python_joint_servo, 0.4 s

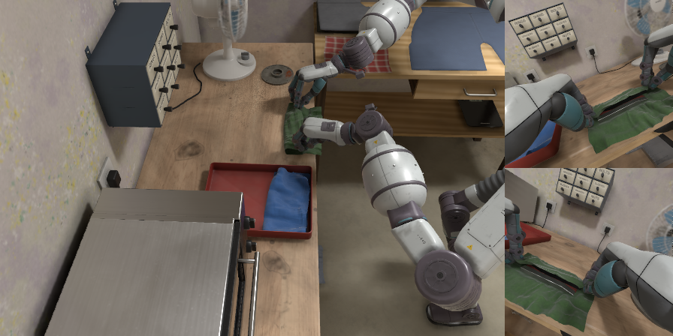R joints 74 69 -72 124 6 -40 86, 689 -223 864, 38 27 -89, 91 7 41, 0, tips 20 51 154, 28 65 155, 5 62 154. L joints 71 38 -71 124 -1 -70 82, 670 -30 861, 37 -26 -89, -92 5 -40, 0, tips 18 -49 154, 29 -62 154, 6 -61 154. Torso joints 436. Base. Camera 700 984 1855, 9 -67 -74, -100 -9 -4
right.servo_j([1.293, 1.200, -1.258, 2.162, 0.100, -0.697, 1.505])
right.gripper.move(0.000)
right.move_thumb(0.020, 0.051, 0.154)
right.move_index(0.028, 0.065, 0.155)
right.move_middle(0.005, 0.062, 0.154)
left.servo_j([1.247, 0.658, -1.242, 2.163, -0.023, -1.217, 1.425])
left.gripper.move(0.000)
left.move_thumb(0.018, -0.049, 0.154)
left.move_index(0.029, -0.062, 0.154)
left.move_middle(0.006, -0.061, 0.154)
torso.move(0.436)
base.move(0.000, 0.000, 0.000)

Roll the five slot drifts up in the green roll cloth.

right.servo_j([1.294, 1.199, -1.257, 2.159, 0.103, -0.695, 1.503])
right.move_thumb(0.024, 0.073, 0.146)
right.move_index(0.029, 0.049, 0.149)
right.move_middle(0.006, 0.058, 0.152)
left.servo_j([1.249, 0.659, -1.240, 2.159, -0.020, -1.213, 1.423])
left.move_thumb(0.023, -0.072, 0.146)
left.move_index(0.029, -0.049, 0.149)
left.move_middle(0.006, -0.056, 0.151)
